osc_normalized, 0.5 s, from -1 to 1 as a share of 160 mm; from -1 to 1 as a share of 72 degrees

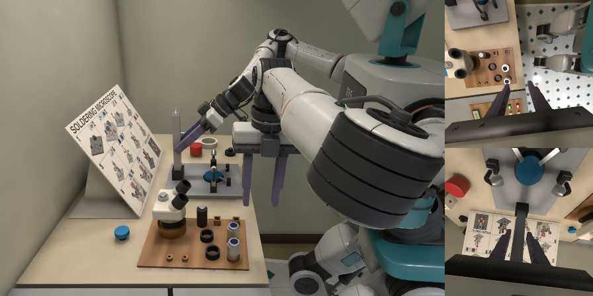R 587 -105 134, 70 12 -71, -17 99 0, 43. L 330 180 166, 0 0 -100, -98 -18 0, 50. Base. Camera 344 713 535, 12 -89 -43, -99 -15 3

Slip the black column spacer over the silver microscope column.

[-0.096, -0.020, 0.093, 0.003, 0.002, -0.004, 0.41, 0.000, 0.000, 0.000, 0.000, 0.000, 0.000, 0.22, 0.000, 0.000, 0.000]
